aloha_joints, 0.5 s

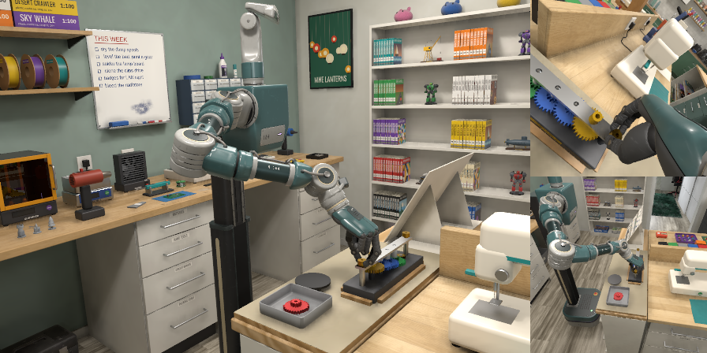R joints 63 63 -87 108 40 -51 59, 543 -228 114, 0 0 -100, 100 7 0, 9, tips 23 34 123, 23 58 125, 5 59 125, -10 43 56, -22 42 51. Torso joints 838. Base. Camera 990 -1193 550, -59 78 -20, 80 60 -5
[1.108, 1.096, -1.513, 1.883, 0.691, -0.889, 1.027, 0.10, 0.023, 0.034, 0.123, 0.023, 0.058, 0.125, 0.005, 0.059, 0.125, -0.010, 0.043, 0.056, -0.022, 0.042, 0.051, 0.838, 0.000, 0.000, 0.000]

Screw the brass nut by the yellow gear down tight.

[1.114, 1.088, -1.523, 1.897, 0.645, -0.951, 1.136, 0.00, 0.020, 0.056, 0.115, 0.021, 0.045, 0.120, 0.006, 0.047, 0.119, -0.011, 0.043, 0.056, -0.022, 0.042, 0.051, 0.838, 0.000, 0.000, 0.001]
